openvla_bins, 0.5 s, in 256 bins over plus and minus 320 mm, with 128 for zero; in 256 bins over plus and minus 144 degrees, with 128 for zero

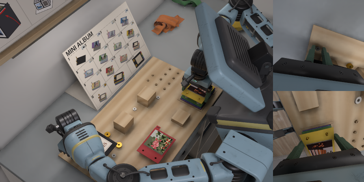R 255 11 1528, 0 63 78, -82 -44 36, 100. L -234 243 1358, -1 66 75, 51 -64 58, 23. Base. Camera 1224, 0 -65 -76

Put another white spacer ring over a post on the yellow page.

128 130 130 128 128 128 220 128 130 130 128 128 128 23 128 128 128
